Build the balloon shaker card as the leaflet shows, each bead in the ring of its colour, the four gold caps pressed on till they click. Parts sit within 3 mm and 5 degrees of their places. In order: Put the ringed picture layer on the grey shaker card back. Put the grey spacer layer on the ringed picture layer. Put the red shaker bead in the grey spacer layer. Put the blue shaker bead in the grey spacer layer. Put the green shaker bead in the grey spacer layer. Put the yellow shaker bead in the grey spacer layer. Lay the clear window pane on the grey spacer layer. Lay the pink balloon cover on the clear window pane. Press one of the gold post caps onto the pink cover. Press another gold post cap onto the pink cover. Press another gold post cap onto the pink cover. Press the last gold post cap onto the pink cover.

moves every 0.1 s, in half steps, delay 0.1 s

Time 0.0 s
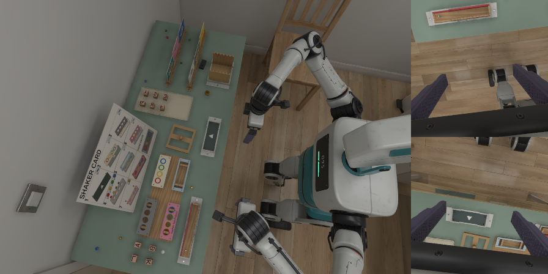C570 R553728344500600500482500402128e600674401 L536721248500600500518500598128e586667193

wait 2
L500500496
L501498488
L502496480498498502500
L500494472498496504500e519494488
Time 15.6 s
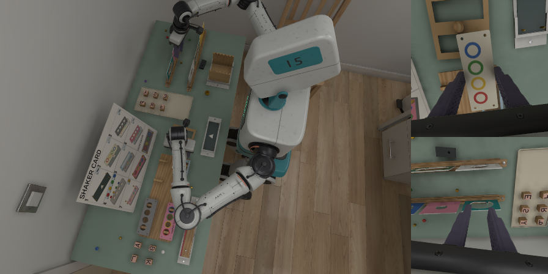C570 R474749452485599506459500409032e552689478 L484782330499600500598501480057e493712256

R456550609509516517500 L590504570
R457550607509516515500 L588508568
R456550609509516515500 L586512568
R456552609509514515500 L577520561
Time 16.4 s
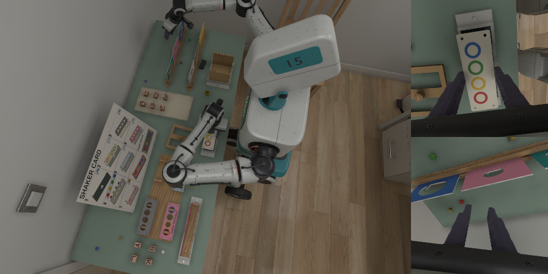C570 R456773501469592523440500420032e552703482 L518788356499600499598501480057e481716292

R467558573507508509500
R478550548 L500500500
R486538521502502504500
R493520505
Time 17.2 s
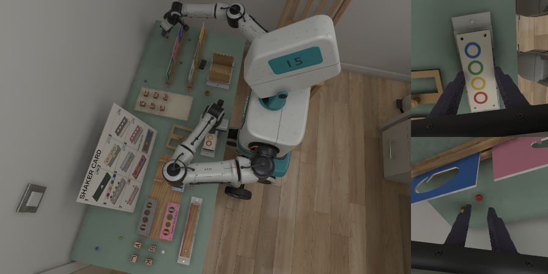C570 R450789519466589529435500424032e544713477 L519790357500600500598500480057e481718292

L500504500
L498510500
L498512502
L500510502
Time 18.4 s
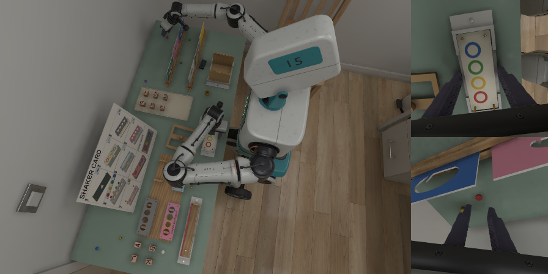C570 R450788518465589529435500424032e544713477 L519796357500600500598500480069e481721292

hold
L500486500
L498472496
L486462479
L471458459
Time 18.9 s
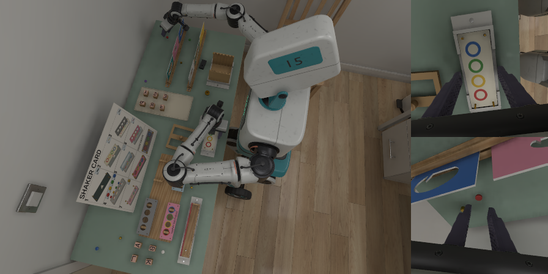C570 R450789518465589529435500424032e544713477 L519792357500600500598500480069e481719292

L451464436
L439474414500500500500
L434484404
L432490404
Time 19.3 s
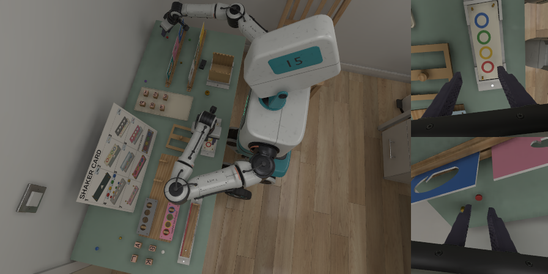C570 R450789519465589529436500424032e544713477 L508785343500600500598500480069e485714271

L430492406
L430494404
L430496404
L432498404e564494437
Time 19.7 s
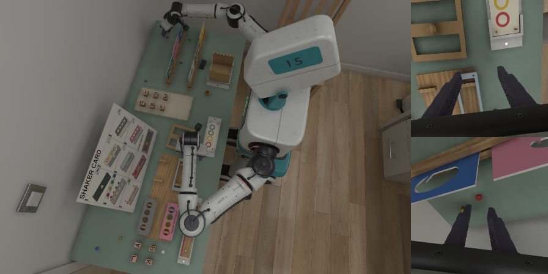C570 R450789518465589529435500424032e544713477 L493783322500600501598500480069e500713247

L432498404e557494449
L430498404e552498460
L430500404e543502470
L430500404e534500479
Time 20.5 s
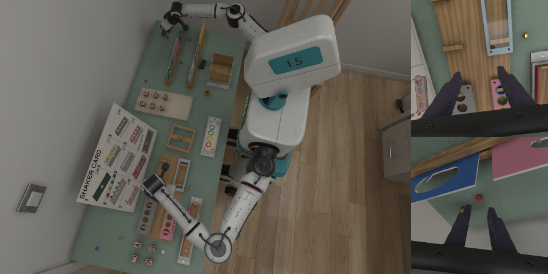C570 R450789518465589529435500424032e544713477 L461782279501600501598500480069e519713230

L437508414e490502505
L444512427e485502509
L460518448e485502509
L476520472
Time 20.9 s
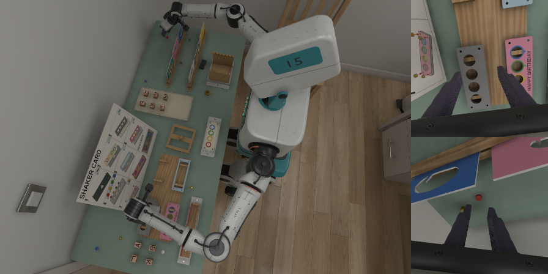C570 R450789518465589529435500424032e544714477 L448783260501600501598500480069e517713232

L489512489
hold
hold
hold
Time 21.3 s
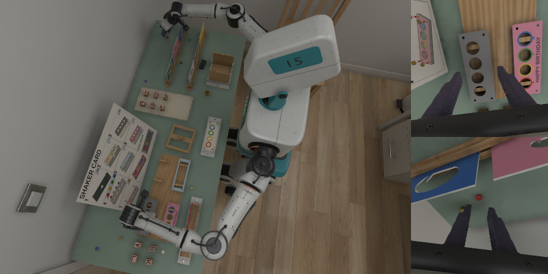C570 R450789519465589529435500424032e544713477 L444786256500600500598500480069e515713232

L498514502
L498526502
L498530502
L500526500
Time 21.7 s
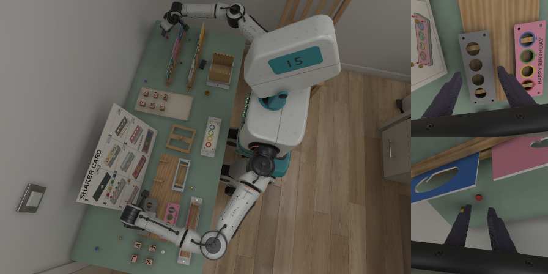C570 R450789518465589529435500424032e544713477 L444789256500600500598500480069e515714233

L500518500
L500510500
L500504502
hold
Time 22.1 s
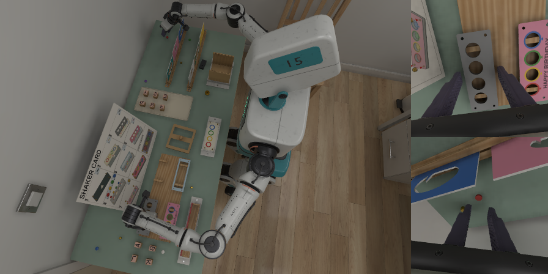C570 R450789518465589529435500424032e544713477 L444793256500600500598500480069e515715233

hold
L500500500500500500486
hold
hold
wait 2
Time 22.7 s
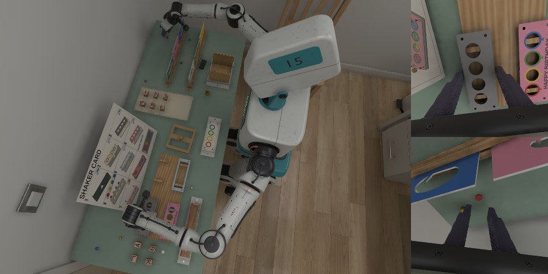C570 R450789518465589529435500424032e544713477 L444793256500600500598500480057e515715233

hold
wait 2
L500488500
L502474502
L514462519
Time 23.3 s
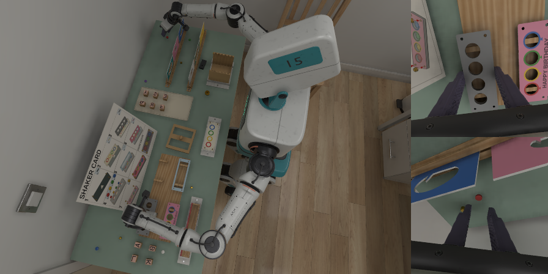C570 R450789518465589529435500424032e544713477 L444792256500600500598500480057e515715233

L530456543
L548466566
L561480586
L568490594
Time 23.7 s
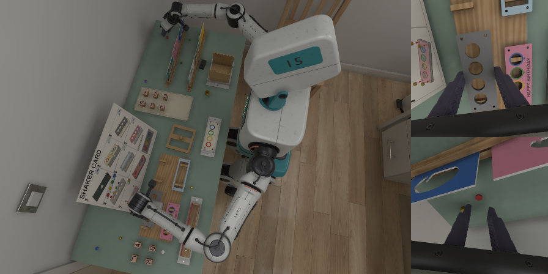C570 R450788518465589529435500424032e544713477 L452784267499600500598501480057e518713231

L570496596
L570500596e488496505
L570500598e477496512
L570502598e466498519
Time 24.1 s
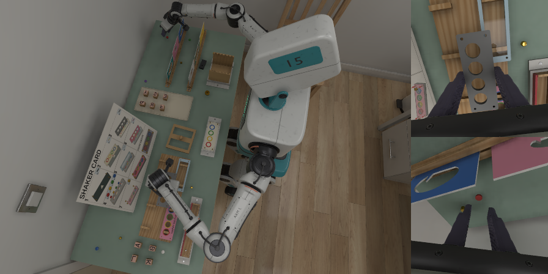C570 R450788518465589529435500424032e544713477 L470783291499600499598501480057e516713232

L570504598e458500526
L570504598e451500536
L570504598e442500547
L570504598e437502559
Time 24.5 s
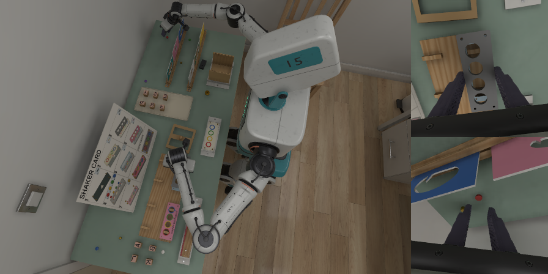C570 R450788518465589529435500424032e544714477 L484783310499600499598501480057e509713237

L570506598e431504572
L570506598e428500586
L570506596
L570508596
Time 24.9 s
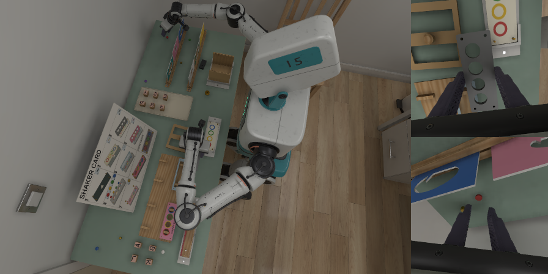C570 R450788518465589529435500424032e544714477 L500784331499600499598501480057e494713254

L568510594
L563512588
L553514577
L537518553
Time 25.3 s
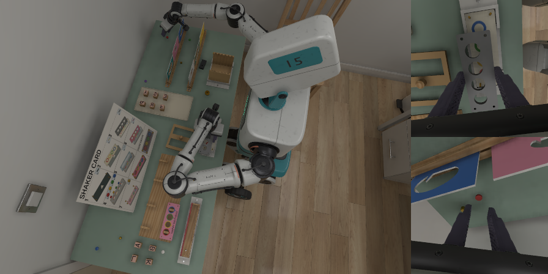C570 R450789518465589529435500424032e544713477 L514787351500600499598500480057e482715281

L521520530
L509514513
hold
hold
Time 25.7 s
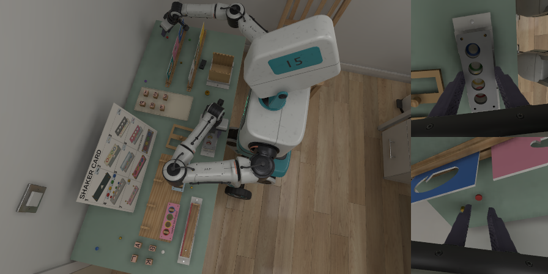C570 R450788518465589529435500424032e544714477 L519790357500600500598500480057e481719293

hold
R499514506 L500502498
R499526508 L500506498
R499530506 L500510500
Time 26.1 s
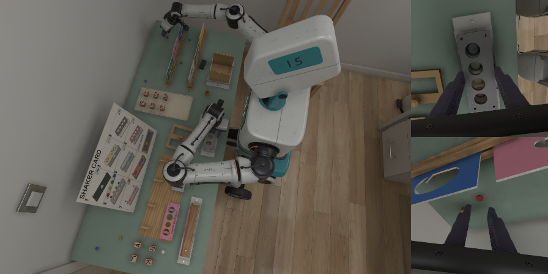C570 R450791519466589529435500424032e543715476 L519791357500600500598500480057e481719292

R500526504 L500510500
R500518502 L500514500
R500510500502500500480 L500518500
L500514500
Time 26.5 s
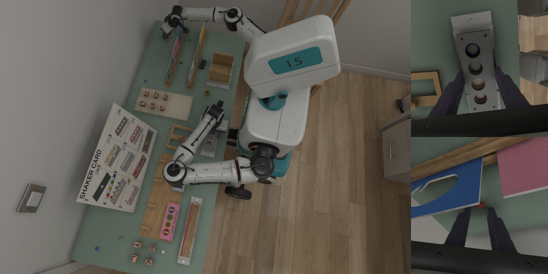C570 R450795520465589529435500424032e542717476 L519793357500600500598500480057e481720292

R500502500500500500500 L500508500500500500512
hold
hold
hold
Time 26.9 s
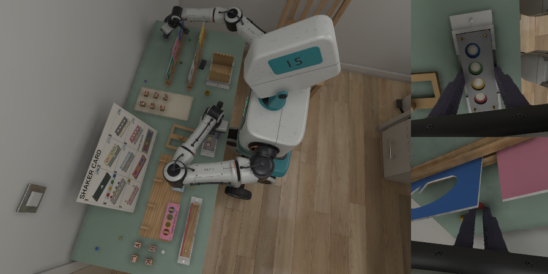C570 R450796520465589529435500424014e542718476 L519795357500600500598500480067e481722292

hold
hold
R500488500 L500488500
R500470500 L496474496
R502444498500508500500 L478466476498502500500
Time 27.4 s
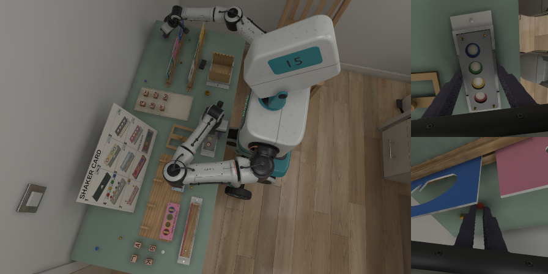C570 R450794520465589529436500424014e542717476 L519793357500600500598500480069e481721292

R507420493500516500500 L456464452496504502500
R515404471500524500500e515436509 L434468426494508501500e516464411
R523402448500530500500e521432508 L421472411492510501462
R535418423500536500500e518442506 L416478404490512503500
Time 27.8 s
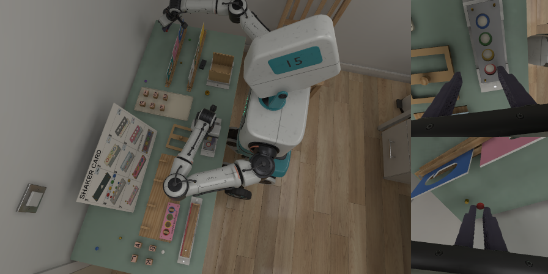C570 R452776515469589534425500433014e545707478 L507786344499600497597500476069e483715279

R543440403498540498500e510450497 L414480404488512505500
R547462394498542498500e497456488 L412482404486512505500
R548478386498546498500e486468481 L412484402486514505500
R548490384498550498500 L412484402485516507500
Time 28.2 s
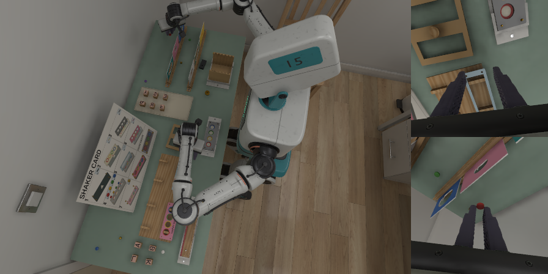C570 R461763494481589542409499459014e548695478 L488781323496599489594500466042e491710258

R551498382498552498500 L412486404485516507500
R551506380500552498500 L410486404483516509500
R553510378498554498500 L408484402483518509500
R553510376498556498500 L408484402483518509500
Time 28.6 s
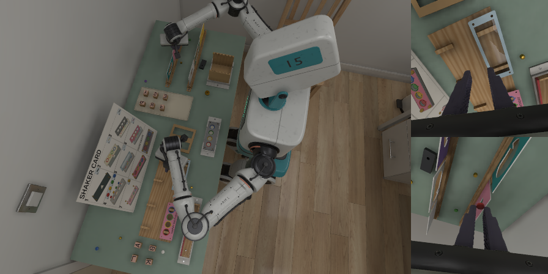C570 R471763468498589546400499497014e541691471 L468778302489597479589500455031e500709247

R553510376498558498500e449496443 L410484404483518511500e526492478
R551510376498558498500e453498442 L408484404485518513500
R551510376498558498500e457490436 L408482404485518513500
R551510374498558498500e464486435 L408482404485518511500
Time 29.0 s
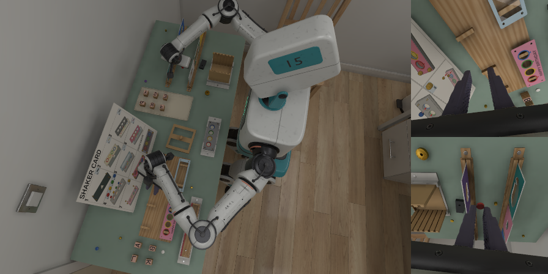C570 R482765441518589542408499540014e530691459 L448774281480594471582500443031e506708240

R551508374498558500500 L408482404485518511500
R551508374498558500500 L408482406487518513500
R551510372498556500500 L406484405487518513500
R549510372498554500500 L406486405487516513500
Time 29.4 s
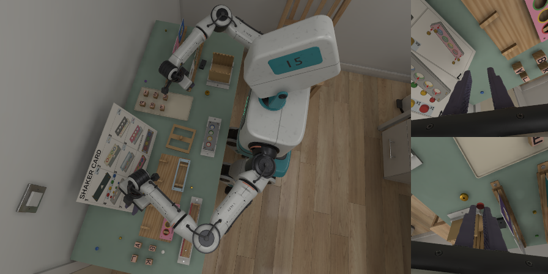C570 R495766410535589529438498579014e521690444 L425770257468588465573500431031e509709238

R547508372496554498500 L406488407489516513500
R547510372496552498500e484504452 L408494408489516513500e487498507
R547512374498550500500 L408504408489514513500
R545516373498546500500 L410518410491514513500
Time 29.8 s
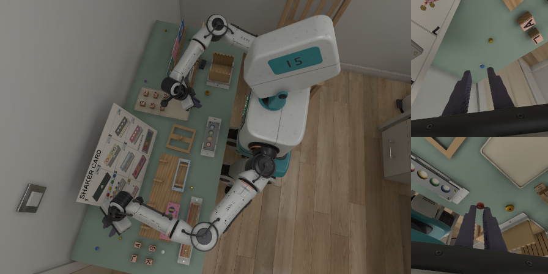C570 R503768385543589515469499595014e518691436 L408769238458583463566500424031e507709239

R545522373496544500500 L415538418493514511500
R543530375498540500500e484528450 L431560436493510509500
R540540383498536500500e485532446 L452574458493508509500
R533556402498532500500 L474568480495506508500
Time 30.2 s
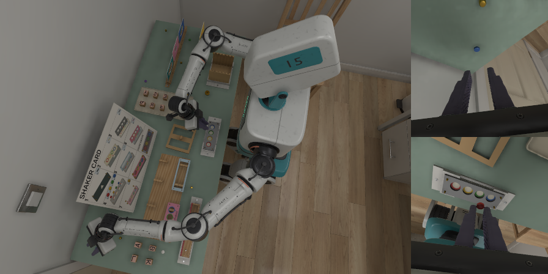C570 R513774358545589501500499600014e514694424 L391779222450579463559500419031e500714246

R525568424498526500500 L488552497498504504500
R514562455496518500500 L496528504
R503548484
R500526498498504502500
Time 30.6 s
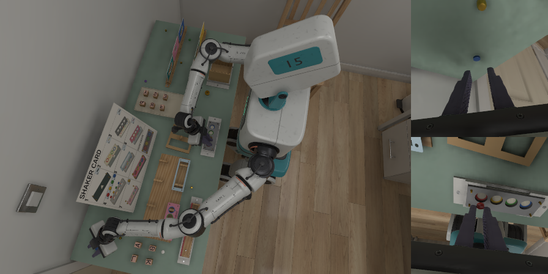C570 R517787344545589493517499599014e512702415 L389788220447577464557500418031e498719249

hold
hold
hold
R502508500 L496514502
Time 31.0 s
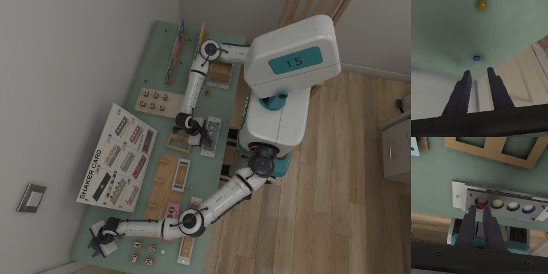C570 R517789344545589492518500598014e512703416 L389788220447577464557500418031e498719249

R504516500 L494526501
R502516502 L496530502
R500508502500500500509 L498526500
R500504500 L500520500
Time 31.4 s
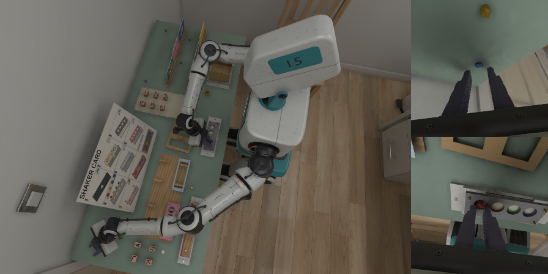C570 R518792344545589492518500598014e512704416 L388793220447577464557500418031e496722252

L500510500
L500504500
hold
hold
L500500500500500500481
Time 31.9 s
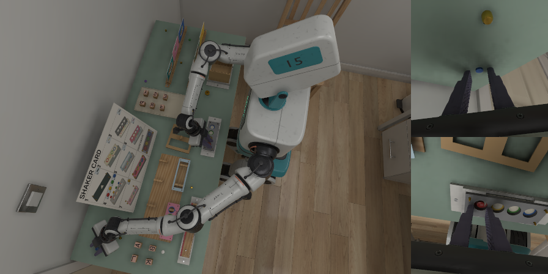C570 R518792344545589492518500598023e512705416 L388796220447577464557500418031e496723253

hold
hold
hold
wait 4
R500488500 L500488500
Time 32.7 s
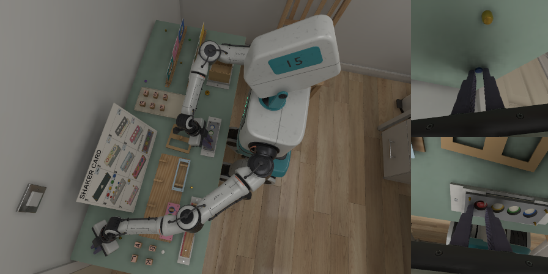C570 R518792344545589492518500598023e512705416 L388796221447577464557500418014e496723253

R499474506 L500470500
R495464530 L502442500500494500500
R489460559500500502500 L508420505500486500500
R482464589502502504500 L524406524500478500500e512446479
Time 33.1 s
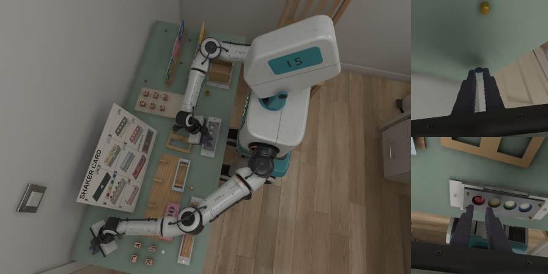C570 R517787347544589492518500598023e512701419 L388789220448577463559500419014e497720251

R478470609501504506509 L544404544500472500500
R478474616501504506500 L563422564500468500500
R476478618501504506500 L575448581500464498500
R475480620503504508500 L582472590500460498500
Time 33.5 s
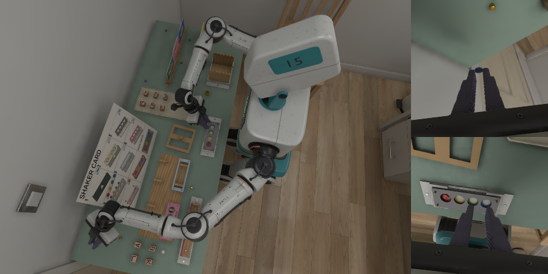C570 R513780370540591491521501598023e518694439 L398769230456576453573501432014e500710246

R475480620503504508500 L586488594500458498500
R475480620503504508500e556480575 L588502596500456498500
R476482618503504508500e558482567 L590510596500454498500e464494539
R473482620505504508500 L592516598500452498500e464500547
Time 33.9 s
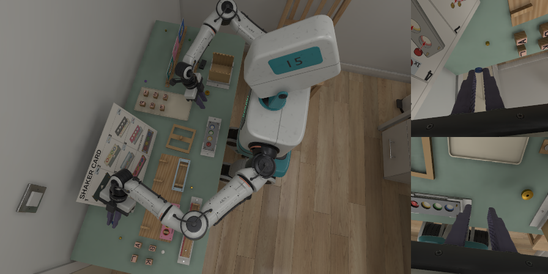C570 R508775396533594491524501597032e530690459 L417765249472576442591501458014e498707248

R473482620505506510500 L592518598500450498500e461504555
R473482620505506510500 L592522600502448496500e458490567
R475482620505506510500 L592520600502448496500e464472569
R476480618505506510500 L591518602500446498500e467464575
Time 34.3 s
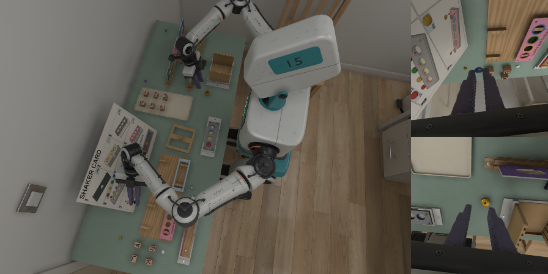C570 R503771423526596492528501596032e544688473 L437768271495577436600501494014e491706259

R475482620505506510500 L593518603500446498500e473462576
R473482620505506510500 L593518603502446496500e479462574
R473482620505506510500 L591518604502446496500e486470567
R473482620505506508500 L591518606502446498500e487492555
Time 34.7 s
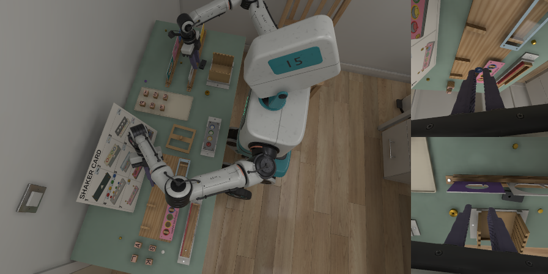C570 R497767454516598494534501594032e558690481 L460772295523576440593501537014e485696279

R473484620505506508500 L591518608502448498500
R475488620505504510500 L589518608502450498500
R475496620505504510500 L589518608502450498500e491518533
R473508620505506508500 L591518608502452498500e493514530
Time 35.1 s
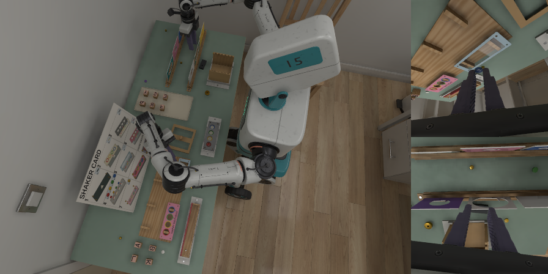C570 R493764477510599495537501593032e561692483 L477775315541577451575501566014e483699286

R472522618505504508500 L589520610502454498500e496512528
R474544608505504508500 L587520610504456498500
R478566592505504507500 L587520610504458498500
R482584565505502507500 L587520610502462498500
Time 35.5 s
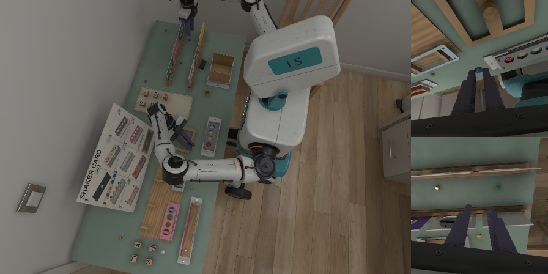C570 R488769503504600497541501591032e557697483 L497779338555577468549501587014e482701293

R487590535503502506500 L583522608502464498500
R493574515504502504500 L578526599502470498500
R494550503 L569526588502476498500
R496526498502500502500 L551528565504484498500
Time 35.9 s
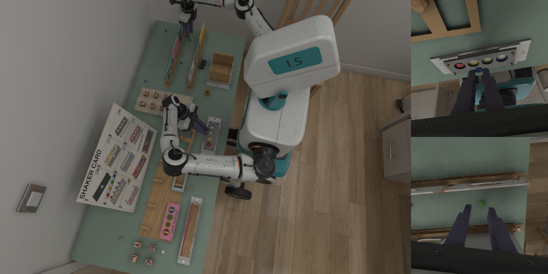C570 R486786514501600499542500591032e553706482 L515784360561577482526501597014e481706302

L531526539504490498500
L514516519
hold
hold
